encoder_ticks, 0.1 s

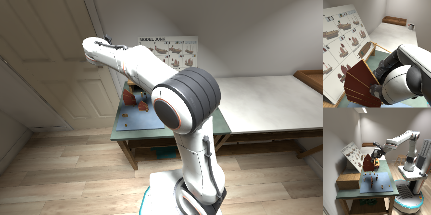R joints -36 16 83 -85 109 108, 644 165 269, 50 -10 -86, -5 -100 8, 0, tips 21 58 176, 33 75 177, 10 75 177, -14 61 80, -29 55 75. Torso joints 382. Base. Head -8 47. Camera 20 147 648, 67 -10 -73, -14 -99 0
1639,2233,2993,1083,3287,3273,0,21,58,176,33,75,177,10,75,177,-14,61,80,-29,55,75,382,0,0,2048,1957,2584

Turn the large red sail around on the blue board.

1650,2184,3033,1117,3181,3252,0,24,86,164,30,61,171,8,61,170,-14,62,79,-28,55,76,382,0,0,2048,1957,2583
